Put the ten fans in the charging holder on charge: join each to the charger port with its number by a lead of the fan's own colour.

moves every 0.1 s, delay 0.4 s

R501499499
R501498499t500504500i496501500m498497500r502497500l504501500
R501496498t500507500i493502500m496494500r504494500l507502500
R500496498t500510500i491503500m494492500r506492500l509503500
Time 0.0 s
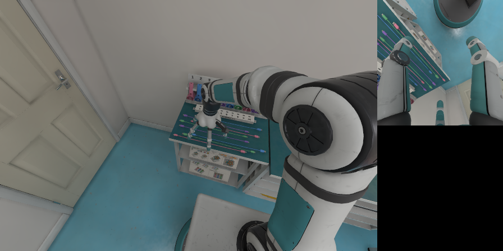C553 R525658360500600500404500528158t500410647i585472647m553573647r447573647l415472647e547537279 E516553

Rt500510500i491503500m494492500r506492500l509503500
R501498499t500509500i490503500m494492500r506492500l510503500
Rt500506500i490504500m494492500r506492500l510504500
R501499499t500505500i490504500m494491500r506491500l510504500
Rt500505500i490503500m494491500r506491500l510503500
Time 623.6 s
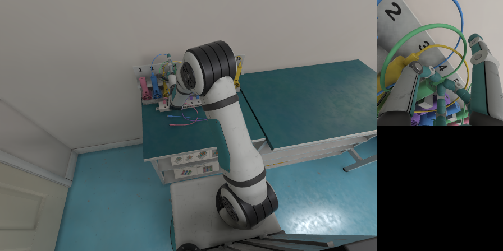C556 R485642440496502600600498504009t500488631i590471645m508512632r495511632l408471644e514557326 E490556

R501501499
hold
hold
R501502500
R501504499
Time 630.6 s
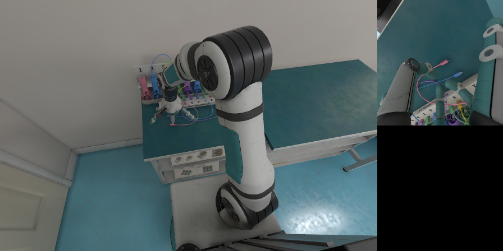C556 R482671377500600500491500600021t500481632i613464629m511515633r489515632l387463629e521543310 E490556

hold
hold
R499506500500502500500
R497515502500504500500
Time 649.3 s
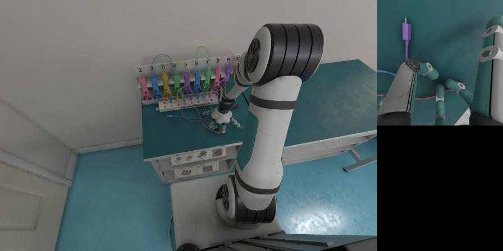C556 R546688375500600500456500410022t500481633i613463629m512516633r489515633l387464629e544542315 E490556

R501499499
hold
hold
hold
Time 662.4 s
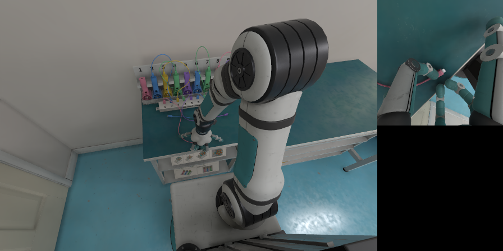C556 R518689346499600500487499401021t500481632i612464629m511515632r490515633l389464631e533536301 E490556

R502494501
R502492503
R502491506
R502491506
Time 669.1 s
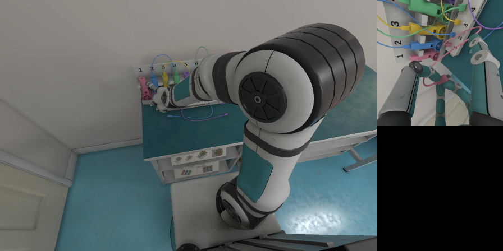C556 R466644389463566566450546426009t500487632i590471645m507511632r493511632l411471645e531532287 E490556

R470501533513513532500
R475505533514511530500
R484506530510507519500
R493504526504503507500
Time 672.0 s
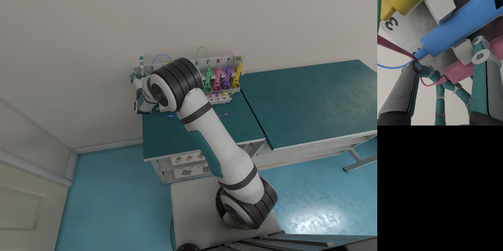C556 R437642432478503598403504478009t500487632i593471644m507511632r493511632l411471645e496564321 E490556

hold
R501502499t500512491i498500501m495490492r507489491
R501505498t500513490m495489491r507489490
R501507498
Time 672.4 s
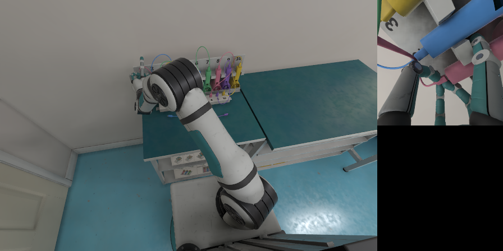C556 R437642432478502598403504478009t500487632i591471644m506511632r493511632l411471645e496564322 E490556

R501507498
R501507498
R501508498
hold
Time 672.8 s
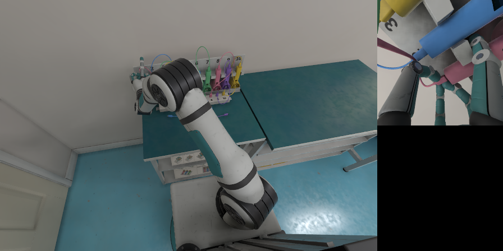C556 R436643432478502598403504478009t500488632i590471645m506511632r493511632l411471645e496565322 E490556

R501508498
hold
R501508498m497489493r509490490
R501509498
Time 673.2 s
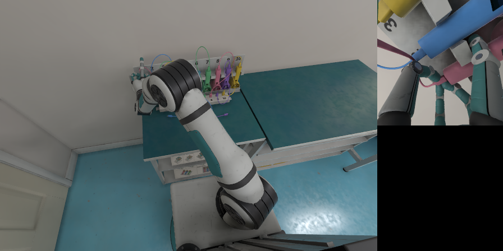C556 R436643433478501598403504478009t500488632i589471645m505511631r492510632l411471645e495565322 E490556

hold
hold
hold
hold
hold
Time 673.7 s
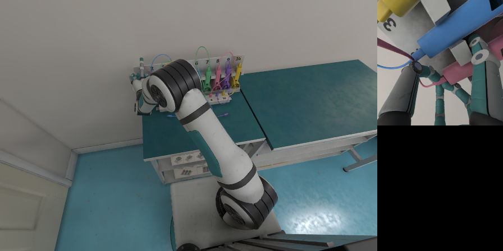C556 R436643432478501598403504478009t500488632i589471645m505511632r492510632l411471645e495566322 E490556

R502508498
hold
hold
Rm499488492
R501509498
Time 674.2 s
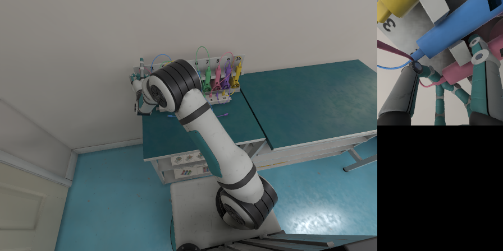C556 R436644432478501598403503478009t500488632i589471645m505511632r492510632l411471645e495566322 E490556

R502510498
hold
R502510498
R502511498
hold
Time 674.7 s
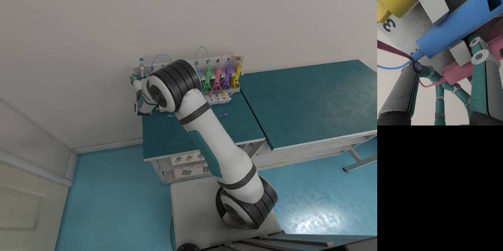C556 R436644432478501598402503478009t500487632i589471645m505511632r492510632l411471645e495566322 E490556

R502511498m496490491r508490490
R502512498
hold
hold
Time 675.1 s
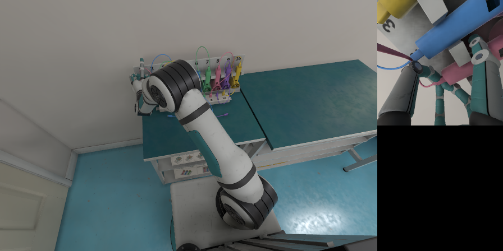C556 R436644432478501598402503478008t500487632i589471645m504511632r492510632l411471645e495566323 E490556

hold
R502512498
hold
hold
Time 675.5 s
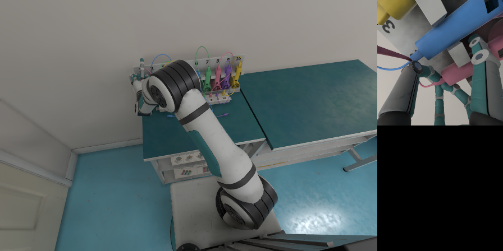C556 R436644433478501598402503478009t500488632i589471645m503511631r491510632l411471645e495566323 E490556

hold
R501512498
hold
R502512497
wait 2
R502506498
R502501498t500510493m498492494r508492494
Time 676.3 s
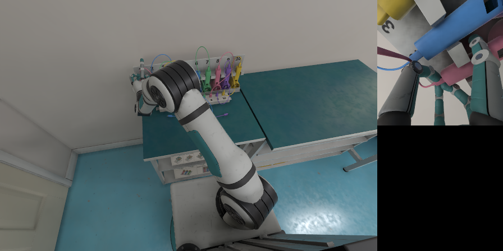C556 R436644433478501598402503478009t500488632i589471645m502511631r490510632l411471645e494566323 E490556

R501500498t500503498m499497498r503497498
R501499498t500499500m499500500r499500500
Rm500501500
R502499498t500500499r499500499
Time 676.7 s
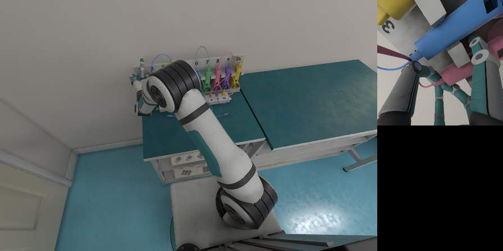C556 R436644432478502598402503478009t500488632i589471645m502511631r490510632l411471645e495566323 E490556

R502498497t500500499m501501499r500500499
R502496495t500497499m502502499r499502499
R503492491t500493500i508497496m507506500r497505500l492498496
R504486486t500489500i514495491m510508500r496508500l485495491
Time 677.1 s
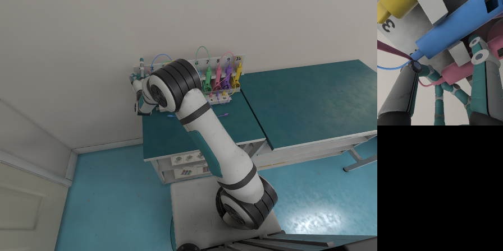C556 R436644432478502598403504478012t500485632i589471645m503513632r489511633l411471645e496565322 E490556

R505479479t500493501i515495491m508506501r497506501l484495490
R505472474i513496491m505503501l485495490
R506466470i510497492
R507462469i507498494r500501500l493498495
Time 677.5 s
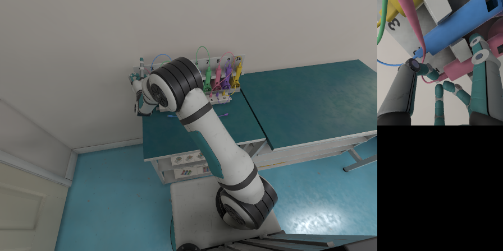C556 R437642429478502597403504478021t500481632i593470643m507516631r487514632l407470643e496563320 E490556

R507464469m501500501
R506471473
R504483484l499500499
hold
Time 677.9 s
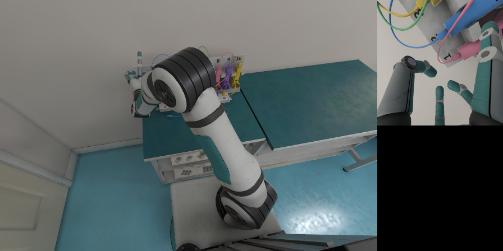C556 R439629417478502597403504478032t500475633i609465633m513520632r485519633l390464632e501553311 E490556

Rl498499498
Ri500500499
hold
Rl499500499
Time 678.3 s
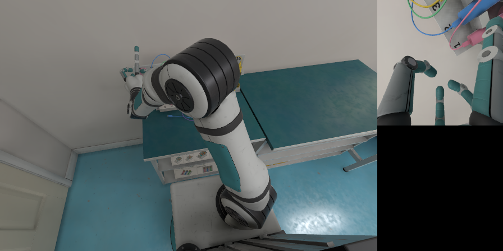C556 R441619409478502597403504478033t500475633i613464630m514520633r485520633l389464631e508544301 E490556

Ri501499499
Ri500499500
R503499499499500501500t500502500i501500500m499498500r501499500
R515501498494498504500t500505500m497495500r503496500
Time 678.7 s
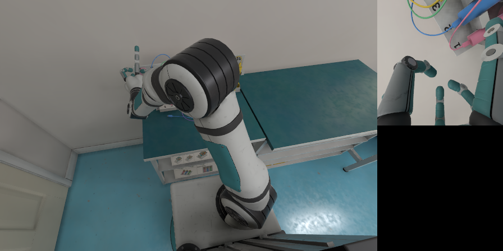C556 R441619409478502597403504478033t500475633i612464630m514520633r485520633l387463629e508544301 E490556

R530503496488496507500
R546505495482496511500t500500499i499500501m499499499r501500500
R555509494477498514500t500503498i498500502m498497497r502497498l500500499
R559510494474501514500t500501500i499500500m499499500r501499500l498499498
R559510494474503513500t500501500m499498500r501498499l498499498
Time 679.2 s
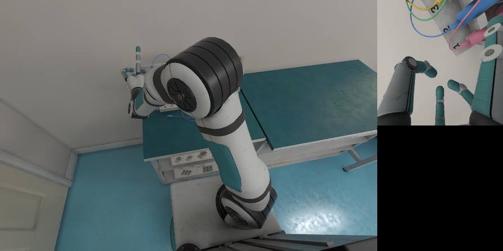C556 R443620408477506597403501477029t500477633i614463628m513519633r486519633l389464631e510542300 E490556

R559510494475507512500t500504498i498501502m497496498r503496498l499500499
R560511494475510511500t500508495i496501503m495493495r505493495l504501503
R559510494475512510500t500499501i504499497m500500501r500500501l498499498
R559511495475514509500t500497503i504499496m502503502l496499496
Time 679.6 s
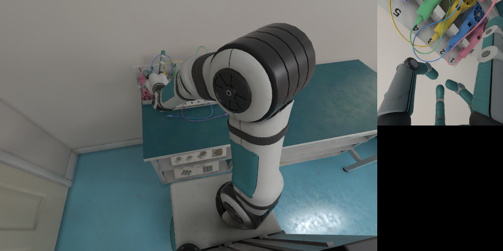C556 R465625406470531590406474478022t500481631i612464630m511515632r489516632l390464632e527534291 E490556

R557511496476516509500i503499497l497499497
R558511496476517509500i504499496l496499496
R560512497476519507500i506498494m501501501l496499496
R561512497475520506500l493498494
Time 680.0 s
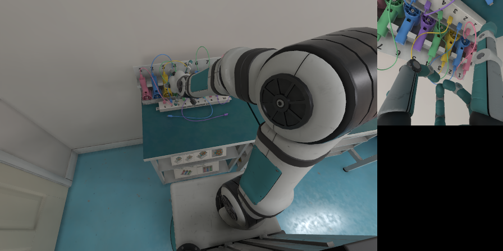C556 R491630403474558577411454504011t500486629i606465635m508511629r492511629l393465635e538531281 E490556

R560512497474522505500l496499496
R559512497474523503500i504499496l496499496
R557514497474523500500i504499496l497499497
R555518497474523498500l498499498
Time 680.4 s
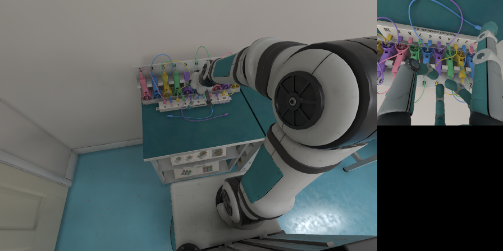C556 R515636400482580557424451543020t500482632i608465634m510515632r489514632l392465633e542530280 E490556

R551527498477521496500
R544537498481518495500i504498496l496499496
R530548499488512496500
R517554499
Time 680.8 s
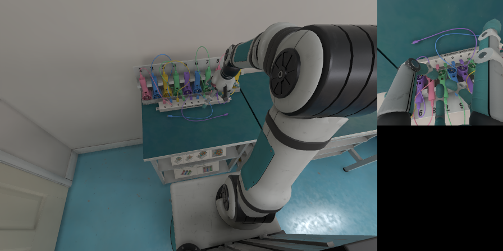C556 R542642397491596527448472581020t500481632i610465632m511515633r489515632l390465632e544532292 E490556

R508546499i501499498
R504532499500500499500
R502516499i501500499
R500505499i504499497
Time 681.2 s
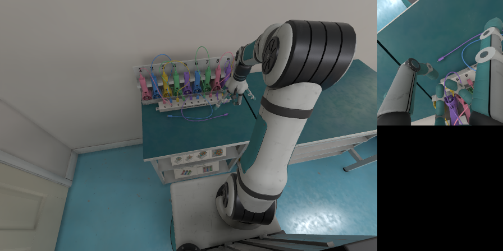C556 R561658395500600500471500596020t500481632i612464630m511515633r489515632l389464631e549540310 E490556

Ri504499496
Ri502500498
hold
hold
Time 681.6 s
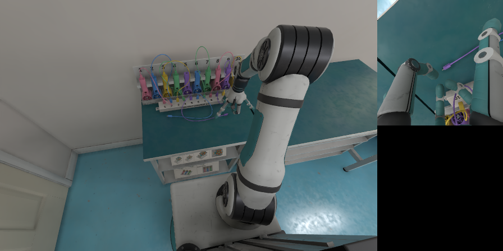C556 R563673395501600498472502596020t500481632i610464632m511515633r489515632l389464631e551545318 E490556

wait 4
R498505501
R495511502
R493516504501501500500
R493519505
